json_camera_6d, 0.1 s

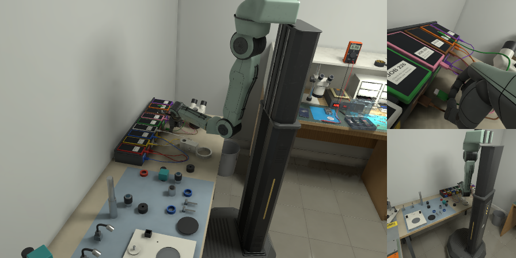R -139 10 1840, -24 81 53, 20 -49 85, 0, tips 22 45 129, 26 62 131, 8 54 76, -14 52 68. Base. Camera 1745, 6 -85 -52
{"arm": {"position": [-0.139, 0.010, 1.840], "rotation": [-0.949, -0.312, 0.044, 0.201, -0.492, 0.847], "gripper": 0.000, "thumb": [0.022, 0.045, 0.129], "index": [0.026, 0.062, 0.131], "middle": [0.008, 0.054, 0.076], "ring": [-0.014, 0.052, 0.068]}, "base": [0.000, 0.000, 0.000]}

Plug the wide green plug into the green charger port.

{"arm": {"position": [-0.135, -0.001, 1.864], "rotation": [-0.948, -0.314, 0.044, 0.202, -0.494, 0.846], "gripper": 0.000, "thumb": [0.023, 0.053, 0.125], "index": [0.027, 0.054, 0.126], "middle": [0.008, 0.054, 0.076], "ring": [-0.014, 0.052, 0.068]}, "base": [0.000, 0.000, 0.000]}
